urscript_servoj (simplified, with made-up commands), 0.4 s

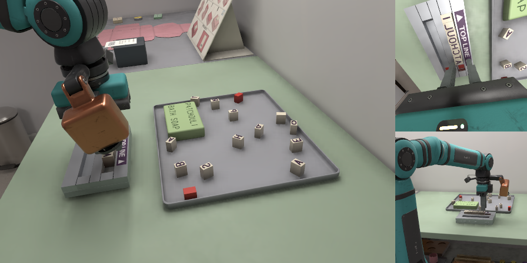R joints 5 -9 114 0 75 71, 553 -39 64, 0 0 -100, 97 25 0, 26. Camera 769 -464 349, -10 85 -52, 99 7 -8
servoj([0.0809, -0.1605, 1.9881, 0.0035, 1.3114, 1.2379])
rq_move(195)

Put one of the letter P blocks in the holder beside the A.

servoj([-0.0217, -0.0481, 1.8578, 0.0027, 1.3303, 1.3493])
